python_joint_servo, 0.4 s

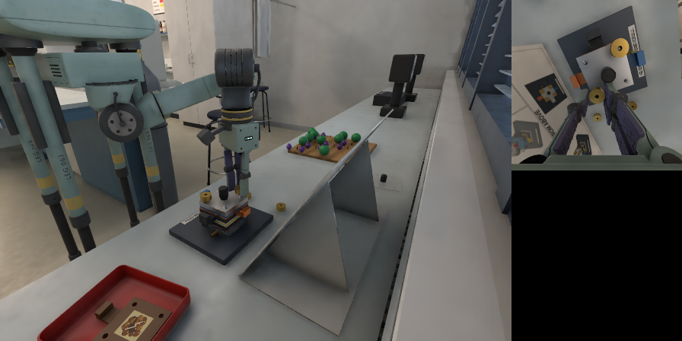R joints -65 104 76 118 71 95 57, 635 24 118, 0 0 -100, -93 37 0, 24. Torso joints 562. Base. Camera 953 -372 386, -52 75 -42, 82 57 -1
arm.servo_j([-1.132, 1.821, 1.326, 2.051, 1.236, 1.665, 0.987])
arm.gripper.move(0.024)
torso.move(0.562)
base.move(0.000, 0.000, 0.000)

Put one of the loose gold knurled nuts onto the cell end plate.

arm.servo_j([-1.134, 1.813, 1.338, 2.059, 1.248, 1.656, 0.986])
arm.gripper.move(0.016)
